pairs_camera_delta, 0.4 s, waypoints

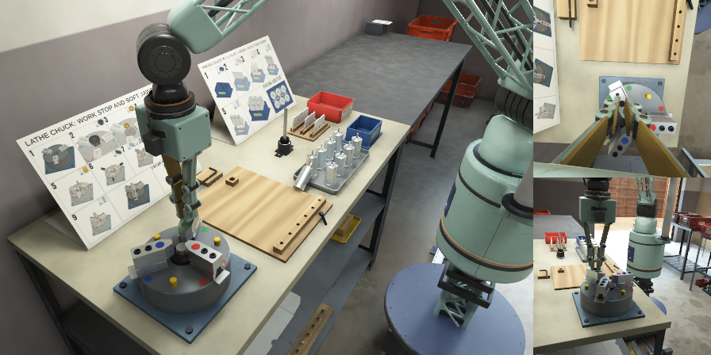R -175 69 836, 0 81 58, 78 37 -51, 12. Base. Camera 701, 1 -81 -58

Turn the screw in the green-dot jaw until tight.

position x=+0 y=-1 z=-1 rotation rx=+0.0 ry=+0.0 rz=-0.1 grip=+15 | base forward=+0 left=+0 turn_left=+0.0
